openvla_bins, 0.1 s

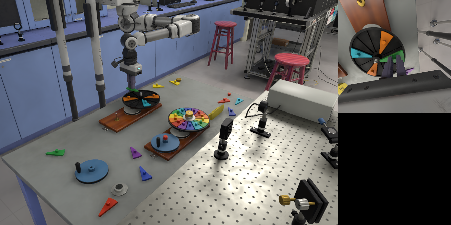R -187 -134 1330, -2 86 52, -78 -34 53, 10. Base. Camera 693, 2 -85 -52

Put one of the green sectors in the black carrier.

128 131 131 128 128 128 17 128 128 128
